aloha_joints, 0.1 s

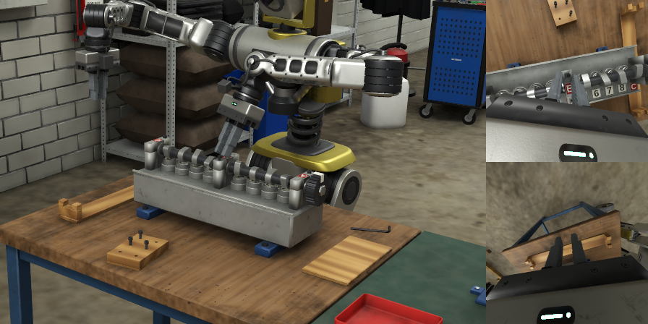R joints 126 72 -115 109 -77 95 -55, 390 -350 227, 0 0 -100, -100 0 0, 18. L joints 103 48 -98 130 74 -76 70, 409 124 189, 42 -12 -90, -27 -96 0, 19. Torso joints 395. Base. Camera 1694 1295 738, -72 -62 -31, -66 75 4
[1.802, 0.835, -1.706, 2.273, 1.288, -1.326, 1.220, 0.17, 2.198, 1.253, -2.015, 1.902, -1.346, 1.656, -0.960, 0.16, 0.395, 0.000, 0.000, 0.000]

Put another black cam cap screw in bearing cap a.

[1.873, 0.845, -1.689, 2.258, 1.382, -1.332, 1.159, 0.17, 2.197, 1.253, -2.015, 1.901, -1.346, 1.655, -0.960, 0.16, 0.395, 0.000, 0.000, 0.000]
